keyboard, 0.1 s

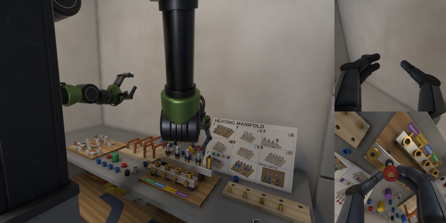R 154 302 797, -5 100 -1, -98 -5 -21, 26, tips 0 -22 145, 12 22 146, -12 21 146. L -168 2 836, 51 -47 73, 27 88 38, 44, tips 0 31 145, 12 -30 147, -12 -30 147. Base. Camera 481, 0 17 99, 100 0 0

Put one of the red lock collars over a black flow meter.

R> f2 x15 index 0 1 0 middle 0 1 0
